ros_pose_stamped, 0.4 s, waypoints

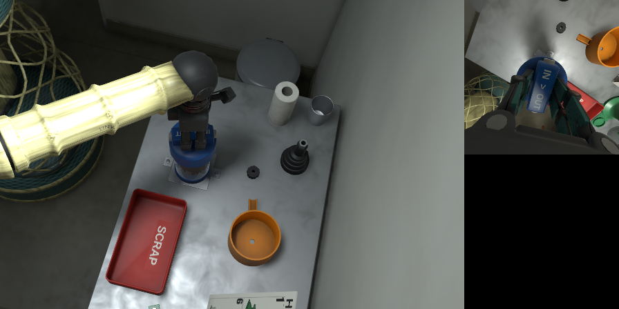R 779 -175 202, 0 0 -100, 43 -90 0, 42. Base. Camera 961 -617 1213, -8 39 -92, 93 36 7
pose: {position: {x: 0.7789, y: -0.1750, z: 0.2021}, orientation: {x: -0.975, y: -0.222, z: 0.001, w: 0.000}}
gripper: {position: 0.0417}
base: {forward: 0.0000, left: 0.0000, turn_left: 0.000}

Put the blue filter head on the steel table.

pose: {position: {x: 0.7798, y: -0.1749, z: 0.2057}, orientation: {x: -0.991, y: 0.134, z: 0.001, w: 0.001}}
gripper: {position: 0.1103}
